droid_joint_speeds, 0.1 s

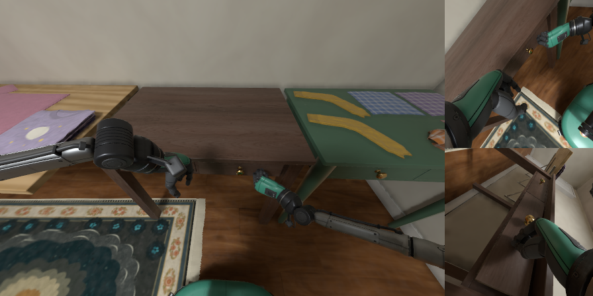R joints 54 55 -88 99 92 29 -119, 564 -134 673, 98 -2 -18, 1 100 -2, 0, tips 16 47 122, 24 48 124, 6 44 121, -10 43 56, -22 42 51. L joints 89 68 -81 138 67 -71 52, 396 131 823, -23 0 -97, -90 38 21, 18, tips 15 -24 124, 15 -70 125, 7 -43 74, -10 -41 66, -21 -39 59. Torso joints 156. Base. Head 3 32. Camera 192 5 1195, 70 4 -72, 5 -100 -1

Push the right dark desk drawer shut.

[0.00, 0.00, 0.00, 0.00, 0.00, 0.00, 0.00, 1.00, 0.000, 0.000, 0.000, 0.000, 0.000, 0.000, 0.000, 0.000, 0.000, 0.000, 0.000, 0.000, 0.000, 0.000, 0.000, 0.00, 0.00, 0.00, 0.00, 0.00, 0.00, 0.00, 0.82, 0.000, 0.000, 0.000, 0.000, 0.000, 0.000, 0.000, 0.000, 0.000, 0.000, 0.000, 0.000, 0.000, 0.000, 0.000, 0.000, 0.000, 0.000, 0.00, 0.00, 0.00]
